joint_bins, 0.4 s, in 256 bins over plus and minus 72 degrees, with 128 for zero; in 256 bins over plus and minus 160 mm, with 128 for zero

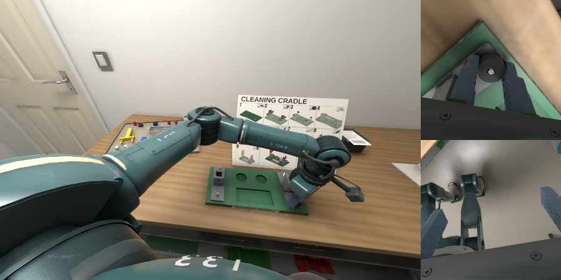R joints -4 124 31 112 131 -97 36, 329 -319 322, 0 0 -100, 0 -100 0, 110. L joints 85 6 -92 81 -94 86 140, 450 -48 41, -1 -1 -100, -90 44 1, 28. Torso joints 324. Base. Head 34 37. Camera 102 48 466, 66 44 -60, 55 -83 0

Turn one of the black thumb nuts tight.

128 128 128 128 128 128 128 255 129 128 127 129 129 127 38 53 128 128 128 128 128 128
